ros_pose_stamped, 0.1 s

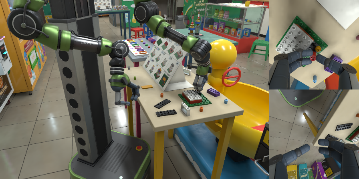R 260 -152 84, 40 15 -90, 28 92 27, 19, tips 0 -19 130, 12 17 131, -12 17 131. L 506 169 44, -1 -6 -100, 27 96 -6, 7, tips 0 12 130, 12 -11 131, -12 -12 131. Base. Camera 605 -820 542, -39 80 -46, 90 43 -3
right_pose: {position: {x: 0.2600, y: -0.1523, z: 0.0843}, orientation: {x: 0.168, y: 0.961, z: 0.110, w: 0.189}}
right_gripper: {position: 0.0191}
right_thumb: {thumb_x: 0.0000, thumb_y: -0.0189, thumb_z: 0.1295}
right_index: {index_x: 0.0115, index_y: 0.0174, index_z: 0.1307}
right_middle: {middle_x: -0.0115, middle_y: 0.0174, middle_z: 0.1307}
left_pose: {position: {x: 0.5062, y: 0.1688, z: 0.0444}, orientation: {x: -0.137, y: -0.990, z: 0.029, w: 0.003}}
left_gripper: {position: 0.0066}
left_thumb: {thumb_x: 0.0000, thumb_y: 0.0124, thumb_z: 0.1298}
left_index: {index_x: 0.0115, index_y: -0.0111, index_z: 0.1307}
left_middle: {middle_x: -0.0115, middle_y: -0.0115, middle_z: 0.1307}
base: {forward: 0.0000, left: 0.0000, turn_left: 0.000}

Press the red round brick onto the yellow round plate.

right_pose: {position: {x: 0.2601, y: -0.1524, z: 0.0843}, orientation: {x: 0.168, y: 0.961, z: 0.110, w: 0.189}}
right_gripper: {position: 0.0190}
right_thumb: {thumb_x: 0.0000, thumb_y: -0.0185, thumb_z: 0.1294}
right_index: {index_x: 0.0115, index_y: 0.0173, index_z: 0.1308}
right_middle: {middle_x: -0.0115, middle_y: 0.0172, middle_z: 0.1308}
left_pose: {position: {x: 0.5066, y: 0.1698, z: 0.0357}, orientation: {x: -0.137, y: -0.990, z: 0.029, w: 0.003}}
left_gripper: {position: 0.0000}
left_thumb: {thumb_x: 0.0000, thumb_y: 0.0100, thumb_z: 0.1292}
left_index: {index_x: 0.0115, index_y: -0.0090, index_z: 0.1295}
left_middle: {middle_x: -0.0115, middle_y: -0.0086, middle_z: 0.1294}
base: {forward: 0.0001, left: 0.0000, turn_left: 0.000}
